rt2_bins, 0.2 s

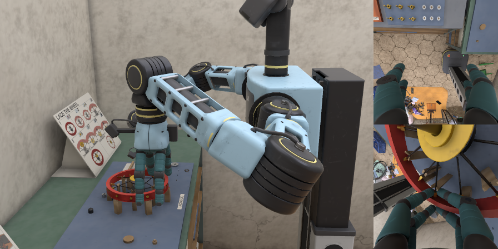R 403 -236 88, -46 28 -84, 57 -64 -52, 4, tips 19 -10 130, 19 10 130, -19 8 130, -19 -8 129. L 331 340 334, 0 0 -100, 0 -100 0, 112, tips 19 66 131, 19 -66 131, -19 -66 131, -19 66 131. Base. Camera 202 1058 683, 8 -95 -30, -100 -8 -2

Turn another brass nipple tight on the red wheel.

0 128 131 132 90 107 116 242 128 127 128 128 129 128 128 129 128 128 127 128 128 128 128 128 128 128 0 128 128 128 128 128 128 128 128 128 128 128 128 128 128 128
